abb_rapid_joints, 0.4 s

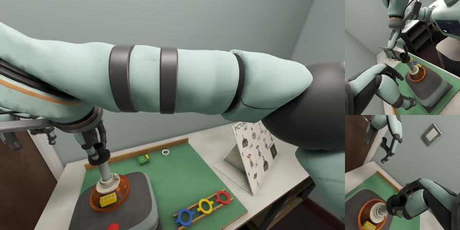R joints 142 23 -77 82 -123 100 -133, 469 167 1071, 0 1 -100, 97 26 0, 22, tips 13 22 104, 20 56 105, 5 57 105. L joints 132 95 -93 87 -69 109 99, 480 313 1086, -17 -5 -99, -26 97 0, 33, tips 13 -8 104, 12 -71 105, 5 -37 62. Torso joints 126. Base. Head -2 7. Camera 249 -1 1262, 91 -4 -41, -4 -100 1
T_ROB_R: MoveAbsJ [141.9,22.8,-76.7,82.1,-122.7,100.1,-132.5], vmax, fine, tool0;
T_ROB_R: g_MoveTo 22.3;
T_ROB_R: Set_thumb [12.5,21.5,104.4];
T_ROB_R: Set_index [20.4,56.1,105.3];
T_ROB_R: Set_middle [4.7,56.8,105.2];
T_ROB_L: MoveAbsJ [131.6,94.5,-92.8,86.8,-69.3,109.2,99.5], vmax, fine, tool0;
T_ROB_L: g_MoveTo 33.3;
T_ROB_L: Set_thumb [12.6,-7.9,104.5];
T_ROB_L: Set_index [12.5,-70.7,105.4];
T_ROB_L: Set_middle [5.4,-36.9,62.2];
Set_torso [125.7];
Set_base [0.0,0.0,0.0];
Set_head [-2.1,7.4];

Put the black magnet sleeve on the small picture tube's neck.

T_ROB_R: MoveAbsJ [140.0,22.9,-77.2,84.7,-124.0,98.6,-129.5], vmax, fine, tool0;
T_ROB_R: g_MoveTo 7.4;
T_ROB_R: Set_thumb [13.7,38.3,99.5];
T_ROB_R: Set_index [19.1,48.1,103.3];
T_ROB_R: Set_middle [4.7,48.8,102.1];
T_ROB_L: g_MoveTo 33.8;
T_ROB_L: Set_thumb [12.7,-7.4,104.5];
T_ROB_L: Set_index [12.5,-70.9,105.4];
T_ROB_L: Set_middle [5.5,-36.9,61.7];
